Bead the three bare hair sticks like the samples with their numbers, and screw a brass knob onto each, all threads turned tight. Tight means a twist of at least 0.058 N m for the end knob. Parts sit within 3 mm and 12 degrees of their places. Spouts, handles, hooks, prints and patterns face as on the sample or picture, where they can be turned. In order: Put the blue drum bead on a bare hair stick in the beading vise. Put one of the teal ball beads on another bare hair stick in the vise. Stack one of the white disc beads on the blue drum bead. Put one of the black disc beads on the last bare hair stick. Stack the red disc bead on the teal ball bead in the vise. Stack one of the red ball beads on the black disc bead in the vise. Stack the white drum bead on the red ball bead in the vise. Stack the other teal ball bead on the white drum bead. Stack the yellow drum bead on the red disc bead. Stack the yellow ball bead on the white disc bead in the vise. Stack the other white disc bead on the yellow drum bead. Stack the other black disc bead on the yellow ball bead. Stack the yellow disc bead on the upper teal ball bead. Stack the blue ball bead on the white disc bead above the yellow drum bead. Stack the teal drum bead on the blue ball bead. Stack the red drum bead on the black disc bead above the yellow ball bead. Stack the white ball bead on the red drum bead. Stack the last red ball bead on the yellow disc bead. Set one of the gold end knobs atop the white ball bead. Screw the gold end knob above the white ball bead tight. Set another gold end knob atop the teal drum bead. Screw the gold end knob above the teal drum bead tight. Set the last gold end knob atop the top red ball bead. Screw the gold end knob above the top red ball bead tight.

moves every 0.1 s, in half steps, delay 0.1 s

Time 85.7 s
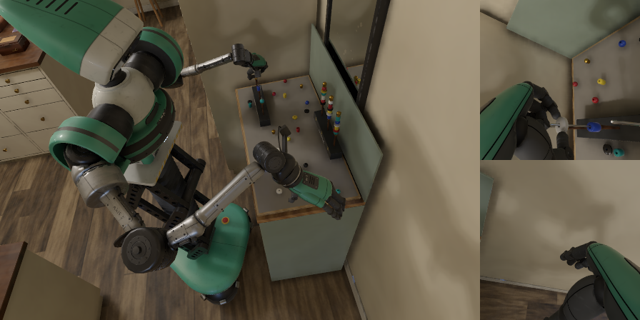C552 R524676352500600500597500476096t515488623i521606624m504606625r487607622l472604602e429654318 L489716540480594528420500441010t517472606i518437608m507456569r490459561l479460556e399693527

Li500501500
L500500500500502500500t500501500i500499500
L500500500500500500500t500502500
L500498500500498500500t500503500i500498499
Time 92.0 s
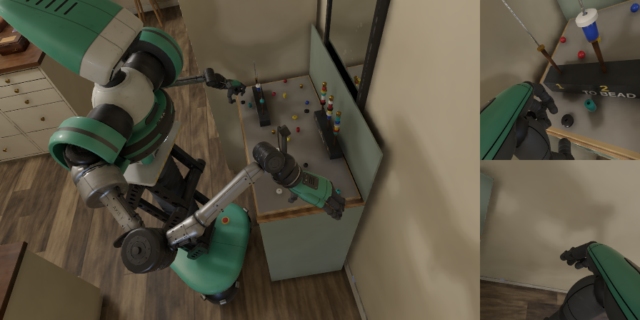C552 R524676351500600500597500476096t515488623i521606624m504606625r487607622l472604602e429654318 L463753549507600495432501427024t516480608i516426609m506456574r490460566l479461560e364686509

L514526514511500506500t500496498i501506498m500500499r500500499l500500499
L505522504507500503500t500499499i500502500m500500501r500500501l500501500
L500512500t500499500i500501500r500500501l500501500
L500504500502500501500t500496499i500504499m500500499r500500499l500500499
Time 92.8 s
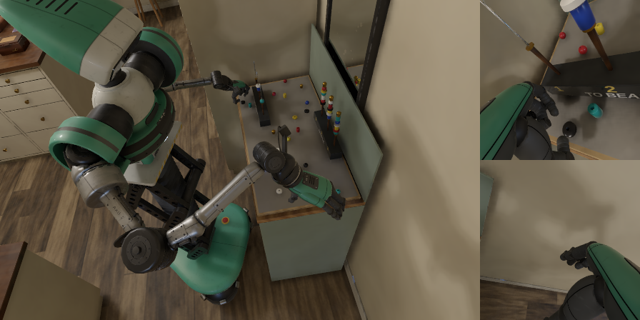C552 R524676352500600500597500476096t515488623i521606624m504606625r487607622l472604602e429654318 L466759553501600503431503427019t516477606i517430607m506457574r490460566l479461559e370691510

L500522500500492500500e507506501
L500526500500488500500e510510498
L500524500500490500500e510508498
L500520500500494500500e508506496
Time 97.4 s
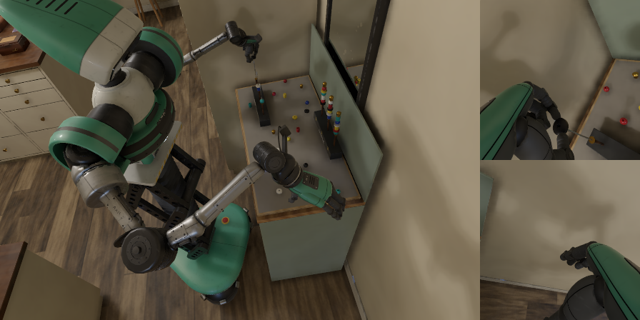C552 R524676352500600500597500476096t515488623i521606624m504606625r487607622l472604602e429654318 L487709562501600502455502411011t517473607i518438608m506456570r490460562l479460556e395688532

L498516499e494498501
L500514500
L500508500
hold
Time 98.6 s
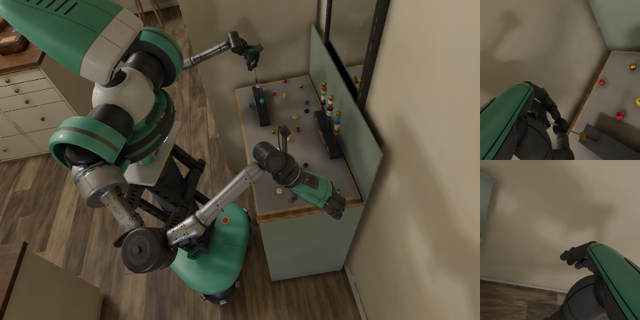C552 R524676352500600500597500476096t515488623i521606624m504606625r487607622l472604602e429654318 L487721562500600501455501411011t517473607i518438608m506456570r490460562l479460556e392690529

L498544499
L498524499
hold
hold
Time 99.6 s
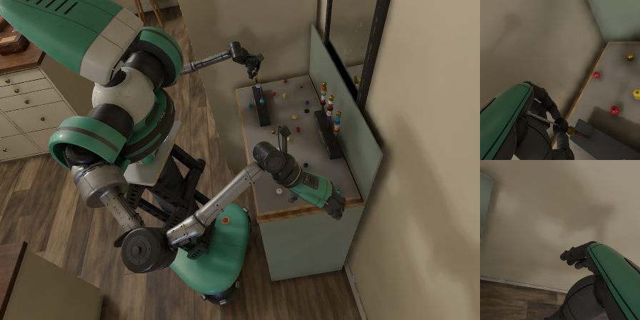C552 R524676352500600500597500476096t515488623i521606624m504606625r487607622l472604602e429654318 L487730562501600501455501411012t517473606i518437608m506456569r490459562l478460556e391691527

L500424500t500503500i500497500
L501408498t499505500i499493500e517484524
L502414491499502502500t499503500i499493499m500500502r500500502l500500501
L504428480499506502500t499500500m500500503l501501502
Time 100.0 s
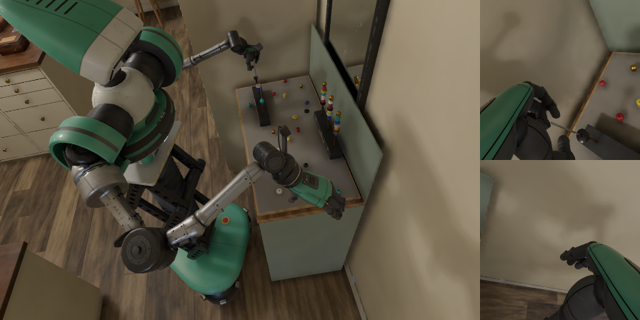C552 R524676352500600500597500476096t515488623i521606624m504606625r487607622l472604602e429654318 L487715562501600501455502411018t517478606i517433608m506456570r490460562l478460556e393689530

L512448450500512500500t501499500m500500503r500500502l501501503
L519464423500518500500t501499500m500500502r500500502l500500502
L524476404500522500500l500500501e521494512
L526484395500522500500m500500501e526492513
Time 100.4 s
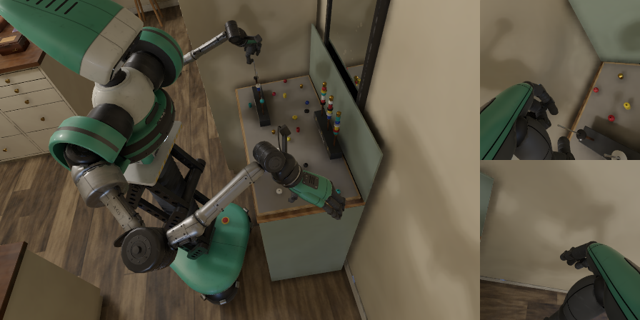C552 R524676352500600500597500476096t515488623i521606624m504606625r487607622l472604602e429654318 L490703552501600501448501415021t517478606i517428607m506456573r490460565l479461559e397687533

L525492392500524500500e531494509
L524498391500524500500e537496509
L524508391500522500500e542496508
L524516394500522500500e546496506
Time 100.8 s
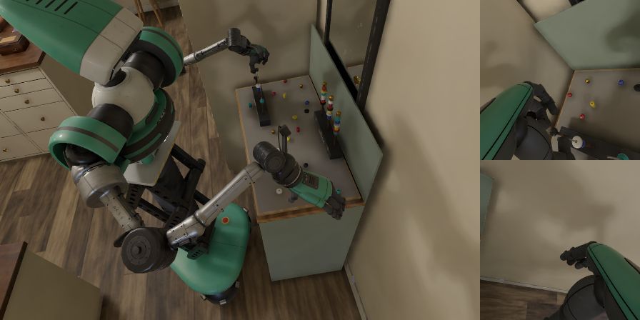C552 R524676352500600500597500476096t515488623i521606624m504606625r487607622l472604602e429654318 L496701529501600502434502425021t517478606i517428607m506456574r490460566l479461559e404686535

L526524395498524499500e547496505
L524532394497524500500e550500499
L524536396497524500500
L525540399498524499500
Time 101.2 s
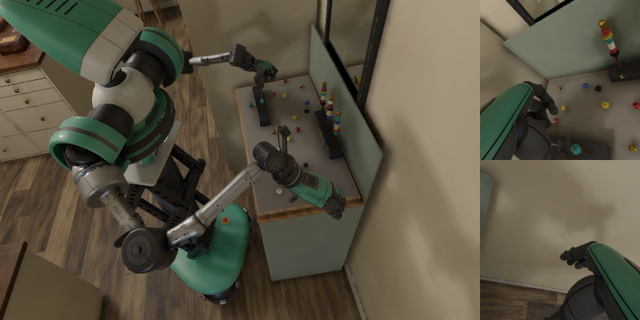C552 R524676352500600500597500476096t515488623i521606624m504606625r487607622l472604602e429654318 L501706507501600502423502437021t517478606i517428607m506456574r490460566l479461559e414685537

L523546401498524499500
L523550401498522499500
L522554402498522499500
L522556402498524499500
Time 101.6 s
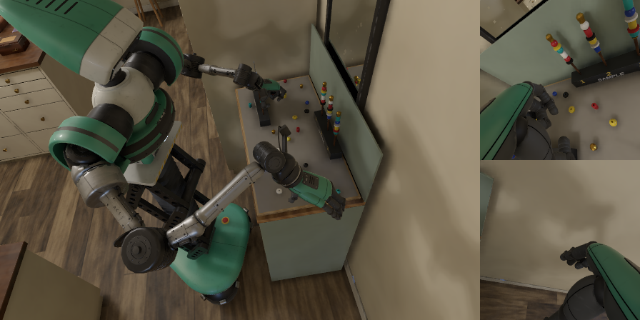C552 R524676352500600500597500476096t515488623i521606624m504606625r487607622l472604602e429654318 L506716485502600502413502451021t517478606i517428607m506456574r490460566l479461559e425688531

L524556404498524499500
L524556404498524499500
L521556404498524499500
L521558404498524499500
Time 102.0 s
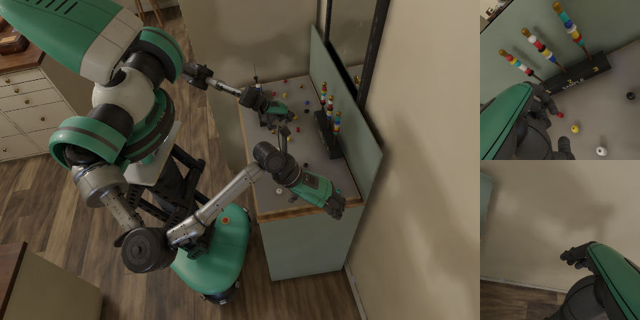C552 R524676352500600500597500476096t515488623i521606624m504606625r487607622l472604602e429654318 L511728465502600502406502466021t517478606i517428607m506456574r490460566l479461559e432695520

L524558404498524499500e528520443
L524558404498524499500e529516441
L522558405498522499500e526514439
L521560407498522499500
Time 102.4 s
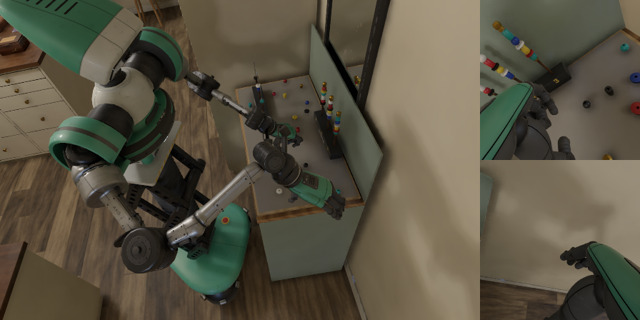C552 R524676352500600500597500476096t515488623i521606624m504606625r487607622l472604602e429654318 L516740445502600501401502483021t517478606i517428607m506456574r490460566l479461559e438700508

L519562410498524499500
L518564417498522499500
L515556437498518499500
L510544459498514499500
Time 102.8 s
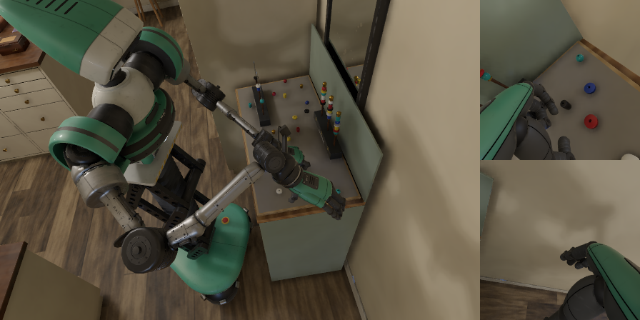C552 R524676352500600500597500476096t515488623i521606624m504606625r487607622l472604602e429654318 L520753426502600501400502499021t517478606i517428607m506456574r490460566l479461559e443702495

L504526480
hold
hold
hold
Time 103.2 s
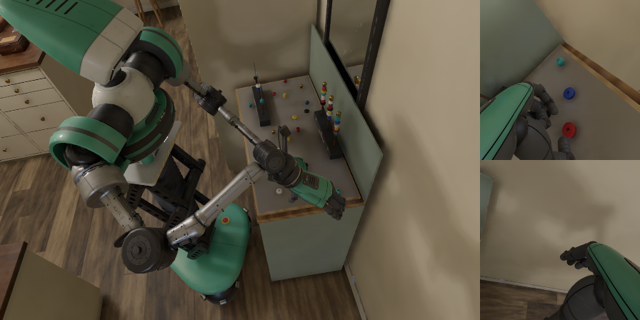C552 R525676352500600500597500476096t515488623i521606624m504606625r487607622l472604602e429654318 L521759421503600500400503505021t517478606i517428607m506456574r490460566l479461559e444702490

L500512500500502500500
L500524500500506500500
L500528500500508500500
L499524502500506500500
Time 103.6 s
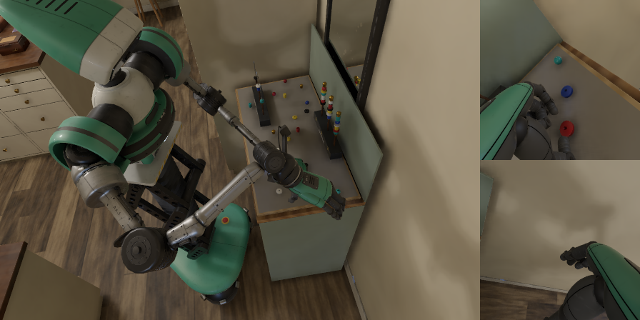C552 R524676352500600500597500476096t515488623i521606624m504606625r487607622l472604602e429654318 L521762421503600500400503507021t517478606i517428607m506456574r490460566l479461559e444702490

L499520502
L500514500
L500506500
L500504500
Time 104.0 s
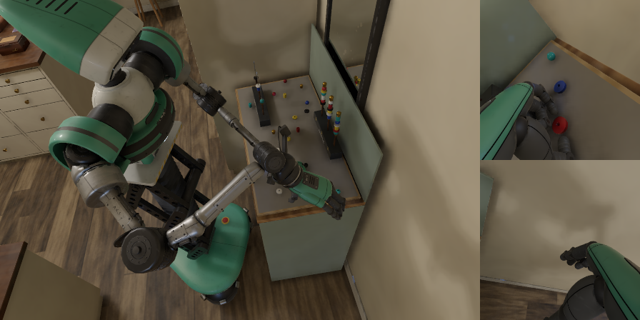C552 R524676352500600500597500476096t515488623i521606624m504606625r487607622l472604602e429654318 L521766421503600500401503510021t517478606i517428607m506456574r490460566l479461559e443702490

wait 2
Lt501495500i501505500
hold
L502504501
Li500505500
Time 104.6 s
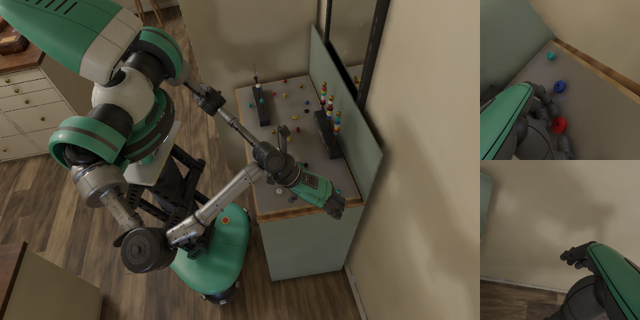C552 R524676352500600500597500476096t515488623i521606624m504606625r487607622l472604602e429654318 L521766421502600500401502510018t516477606i517432607m506456574r490460566l479461559e443702490

Lt501497501
Lt501497501i500505501
Lt501496500i501505500
Lt501495500i501505500
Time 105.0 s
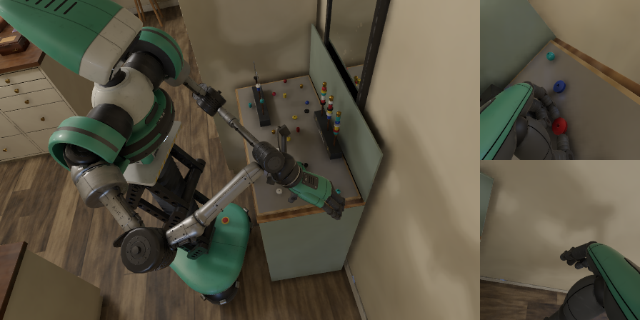C552 R524676352500600500597500476096t515488623i521606624m504606625r487607622l472604602e429654318 L521766421502600500401502510014t517475606i518437608m506456574r490460566l479461559e443702490

Lt501495500i501505500
Lt500499500i500502499m500500499r500499500
L500502500t500499499m500500497r500499498l500500498
L500498500
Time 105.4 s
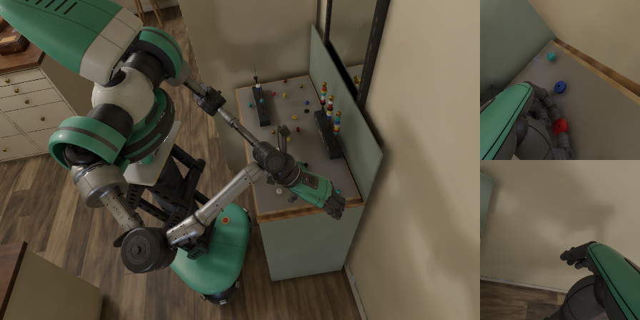C552 R524676352500600500597500476096t515488623i521606624m504606625r487607622l472604602e429654318 L521766421503600500401503510010t517473607i518439608m506456574r490460566l479461559e443702490

L502486501m500500497r500500497l501500497
L502470501m500500498l501499498
L499446502500504500500e511492519
L499422502500508500500m500500499r499499499e516488525
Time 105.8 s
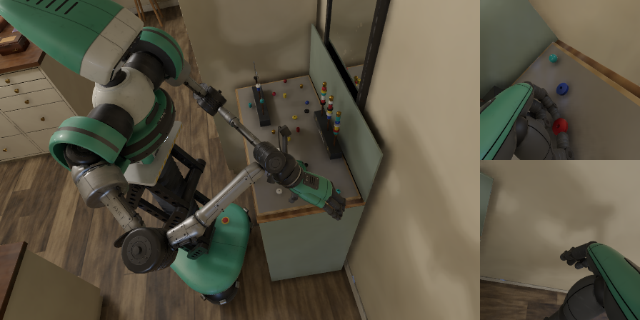C552 R525676351500600500597500476096t515488623i521606624m504606625r487607622l472604602e429654318 L521763421503600500401503510010t517472606i518439608m507456570r490460563l479461556e443702491

L499402502500510500500e519484528
L500394503500512500500
L498394509500514500500
L496394517500514500500
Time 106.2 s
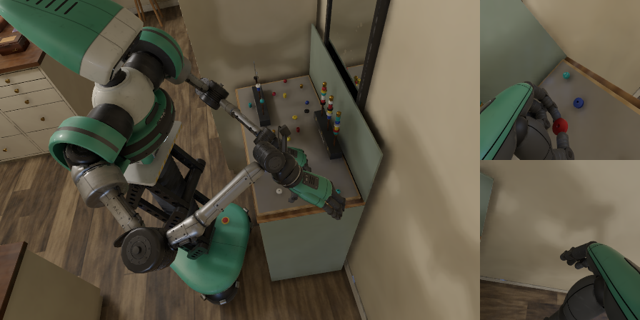C552 R524676352500600500597500476096t515488623i521606624m504606625r487607622l472604602e429654318 L521744421503600500401503517010t517472606i518439608m507456569r490459562l479460556e447699496

L491396527502514501500
L490400538500514503500
L487406551499514502500
L483416566500514500500e503466567
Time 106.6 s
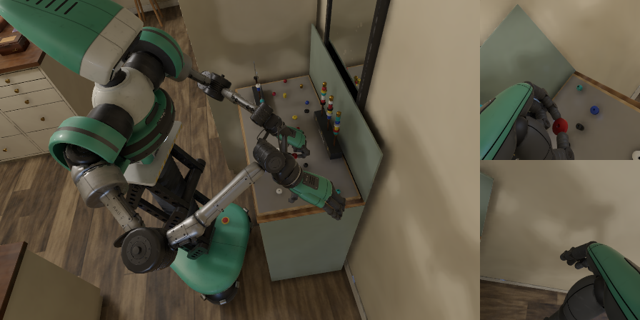C552 R524676352500600500597500476096t515488623i521606624m504606625r487607622l472604602e429654318 L520722427503600499404503527010t517472606i518439608m507456569r490459562l479460556e450695504

L480428576502514501500
L477440586500514503500
L474452592499514502500
L474464600499514502500
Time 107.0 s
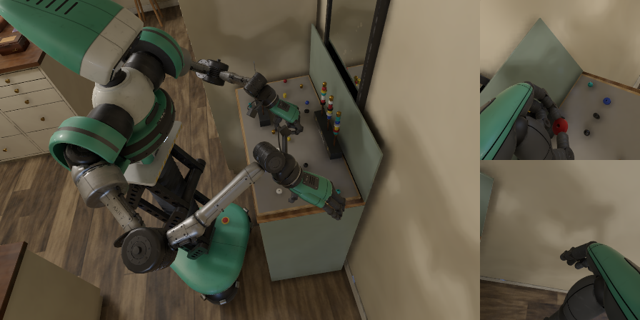C552 R525676352500600500597500476096t515488623i521606624m504606625r487607622l472604602e429654318 L515706442503600499407503537010t517472606i518439608m507456569r490459562l479460556e448687519

L473476604500514503500
L472486605502514501500e423430592
L471492603500514500500e409462562
L471496603500514500500e400498532
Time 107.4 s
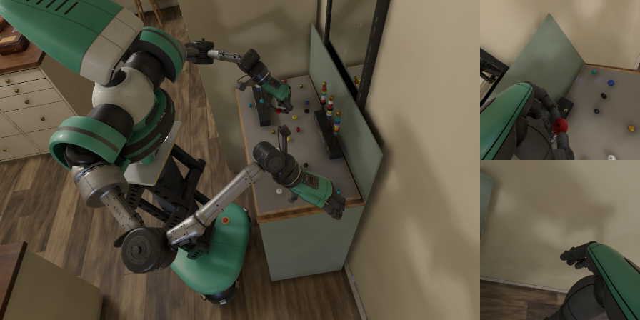C552 R525676352500600500597500476096t515488623i521606624m504606625r487607622l472604602e429654318 L509700464502600498411503546010t517472606i518439608m507456569r490459562l479460556e435674540

L472500605502512501500e400520509
L470504607502512501500e407524497
L470506607502514501500
L472508608500514503500
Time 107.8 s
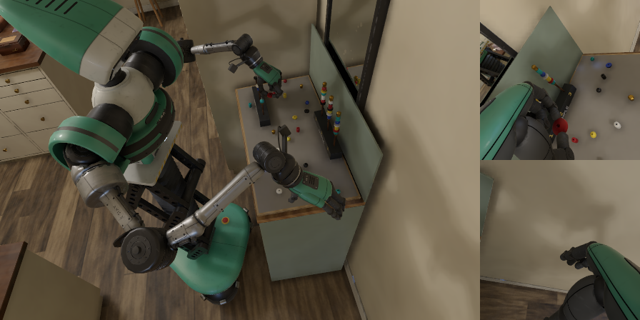C552 R524676351500600500597500476096t515488623i521606624m504606625r487607622l472604602e429654318 L503699485503600498417503555010t517472606i518439608m507456569r490459562l479460556e414676543

L473510607500512503500
L473516604502512501500
L475522588502512501500
L481526565500508503500
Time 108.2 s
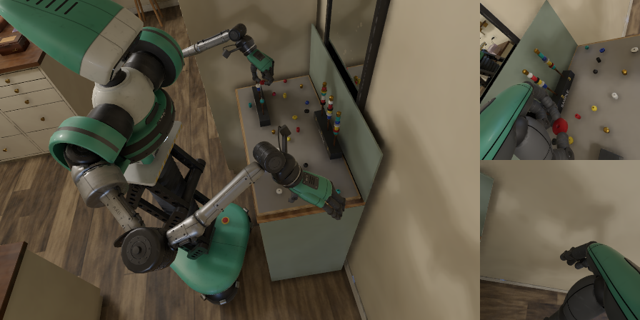C552 R524676352500600500597500476096t515488623i521606624m504606625r487607622l472604602e429654318 L496701507502600498423503563010t517472606i518439608m507456569r490459562l479460556e401680540

L490522538499504502500
L496512515
L499504502502500501500
hold
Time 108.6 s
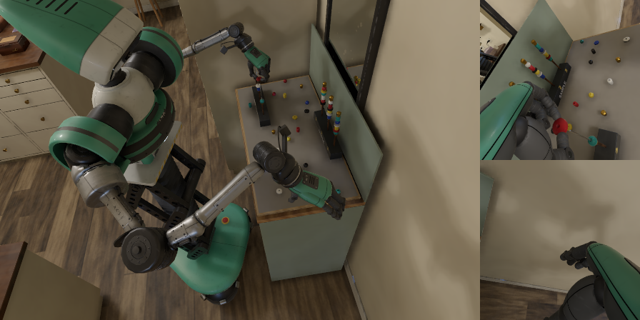C552 R524676352500600500597500476096t515488623i521606624m504606625r487607622l472604602e429654318 L494705517502600497425504566010t517472606i518439608m507456569r490459562l479460556e397681538

L500500500
L500508500
L500522500
L500528500
